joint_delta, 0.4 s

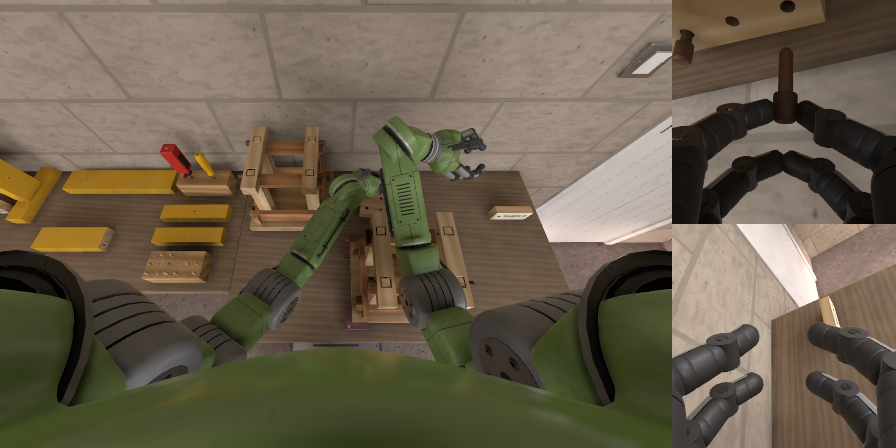R joints -12 -19 72 66 -23 -125 -130, 514 -339 351, 22 -88 -43, -87 3 -50, 30, tips 18 -23 147, 18 23 146, -18 23 147, -18 -23 146. L joints -32 -2 40 58 13 -54 -73, 617 -126 132, 66 -38 -64, 49 87 -1, 10, tips 18 13 146, 18 -13 146, -18 -6 143, -18 6 143. Torso joints 790. Base. Head 0 63. Camera 96 -1 817, 45 0 -89, 0 -100 0

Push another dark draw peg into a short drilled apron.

R500500500500500500500501t500500501i500500500m500500500r500501500 L544423657575651283718490t500487494i500519492m500510496r500490495 B500500500
